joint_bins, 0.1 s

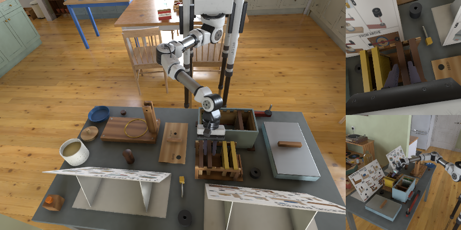R joints 44 94 -99 89 -106 62 50, 903 2 126, 46 1 -89, 3 -100 0, 25. Torso joints 674. Base. Camera 1344 -46 848, -66 -14 -74, -13 99 -8

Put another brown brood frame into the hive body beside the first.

128 128 128 128 128 128 128 58 128 128 128 128
